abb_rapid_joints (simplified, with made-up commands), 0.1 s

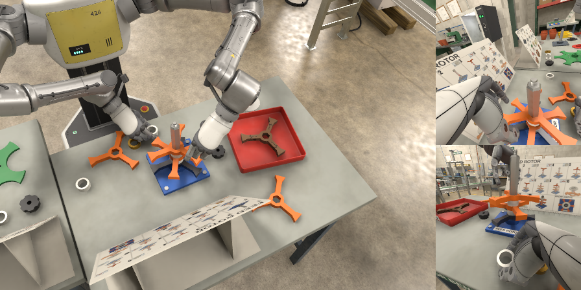R joints 97 40 -92 127 -141 61 -41, 482 73 19, 0 55 -84, 100 1 0, 21, tips 14 23 134, 16 73 135, 7 47 75, -11 43 67. L joints 96 60 -82 87 129 -56 -4, 688 136 160, -30 -21 -93, -64 77 3, 38, tips 13 -14 134, 16 -88 136, 6 -47 80, -11 -44 71. Torso joints 554. Base. Camera 1185 -99 997, -47 30 -83, 46 89 6
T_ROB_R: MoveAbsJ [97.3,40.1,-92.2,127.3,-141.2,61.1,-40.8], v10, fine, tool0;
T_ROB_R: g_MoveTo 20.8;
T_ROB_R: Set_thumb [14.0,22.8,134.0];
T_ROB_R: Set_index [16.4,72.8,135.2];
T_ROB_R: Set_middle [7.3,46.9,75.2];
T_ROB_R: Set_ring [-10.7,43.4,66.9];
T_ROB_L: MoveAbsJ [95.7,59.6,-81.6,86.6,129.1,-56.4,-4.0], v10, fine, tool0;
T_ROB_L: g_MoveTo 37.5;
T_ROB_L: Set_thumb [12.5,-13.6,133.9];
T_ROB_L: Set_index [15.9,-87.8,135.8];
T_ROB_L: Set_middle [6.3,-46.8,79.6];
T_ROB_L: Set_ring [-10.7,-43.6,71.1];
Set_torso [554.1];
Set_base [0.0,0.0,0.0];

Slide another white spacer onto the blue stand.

T_ROB_R: MoveAbsJ [100.0,41.5,-91.0,127.1,-137.2,60.2,-42.4], v150, fine, tool0;
T_ROB_R: g_MoveTo 5.9;
T_ROB_R: Set_thumb [16.0,45.5,129.0];
T_ROB_R: Set_index [19.3,51.8,129.2];
T_ROB_R: Set_middle [7.3,46.8,72.9];
T_ROB_R: Set_ring [-10.7,43.4,63.9];
T_ROB_L: MoveAbsJ [99.4,62.4,-87.7,93.3,119.2,-49.0,6.0], v300, fine, tool0;
T_ROB_L: g_MoveTo 37.8;
T_ROB_L: Set_thumb [12.1,-13.9,133.9];
T_ROB_L: Set_index [15.9,-87.9,135.8];
T_ROB_L: Set_middle [6.3,-46.8,79.7];
T_ROB_L: Set_ring [-10.6,-43.8,70.9];
Set_base [-0.1,0.1,0.0];
